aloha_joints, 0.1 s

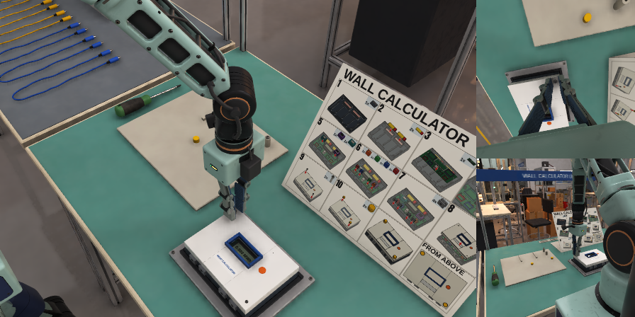R joints 4 40 -20 105 21 39 50, 487 -164 74, 0 0 -100, 100 6 0, 17. Torso joints 424. Base. Camera 140 -582 790, 44 52 -73, 76 -65 0
[0.069, 0.691, -0.354, 1.836, 0.360, 0.679, 0.874, 0.12, 0.424, 0.000, 0.000, 0.000]

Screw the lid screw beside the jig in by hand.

[0.164, 0.674, -0.235, 1.835, 0.240, 0.661, 0.487, 0.12, 0.424, 0.000, 0.000, 0.000]
